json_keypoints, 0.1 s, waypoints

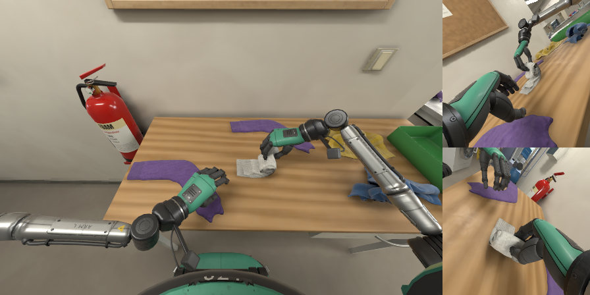R 456 -180 885, 4 15 -99, 18 97 16, 7, tips 16 38 123, 21 60 125, 4 59 125, -13 56 122, -28 57 109. L 331 5 885, 44 -41 -80, -59 54 -60, 44, tips 15 -17 125, 21 -76 125, 4 -76 125, -13 -76 121, -28 -79 109. Base. Head 0 43. Camera 126 0 1316, 66 0 -75, 0 -100 0
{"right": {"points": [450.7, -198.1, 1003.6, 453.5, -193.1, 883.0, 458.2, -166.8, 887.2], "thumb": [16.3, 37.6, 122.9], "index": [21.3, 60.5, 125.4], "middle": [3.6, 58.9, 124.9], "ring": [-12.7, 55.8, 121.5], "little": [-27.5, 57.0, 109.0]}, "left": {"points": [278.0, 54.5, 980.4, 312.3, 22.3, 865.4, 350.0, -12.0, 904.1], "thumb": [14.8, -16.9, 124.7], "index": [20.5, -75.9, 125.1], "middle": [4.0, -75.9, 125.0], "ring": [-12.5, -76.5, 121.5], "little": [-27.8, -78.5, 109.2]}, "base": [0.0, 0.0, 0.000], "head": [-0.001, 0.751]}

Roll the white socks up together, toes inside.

{"right": {"points": [455.8, -153.4, 1012.8, 454.4, -171.8, 893.8, 457.3, -152.0, 892.4], "thumb": [16.7, 51.1, 118.6], "index": [20.7, 50.3, 122.3], "middle": [4.1, 54.5, 123.3], "ring": [-12.6, 54.4, 121.4], "little": [-27.4, 57.4, 109.1]}, "left": {"points": [279.0, 55.4, 980.1, 312.9, 23.2, 865.0, 350.8, -11.7, 904.0], "thumb": [14.9, -17.0, 124.8], "index": [21.4, -76.0, 125.1], "middle": [4.5, -76.4, 125.7], "little": [-27.7, -78.3, 109.1]}, "base": [0.4, 0.2, 0.000], "head": [0.005, 0.749]}
